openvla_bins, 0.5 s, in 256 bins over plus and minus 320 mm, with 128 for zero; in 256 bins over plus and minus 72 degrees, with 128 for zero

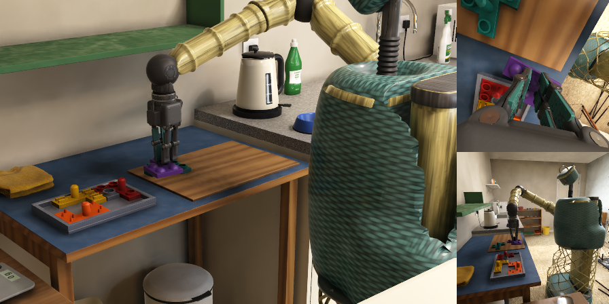R -170 5 1803, 0 95 32, 73 22 -64, 17. Camera 709, 0 -95 -32

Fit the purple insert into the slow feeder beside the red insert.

108 135 109 128 209 156 1
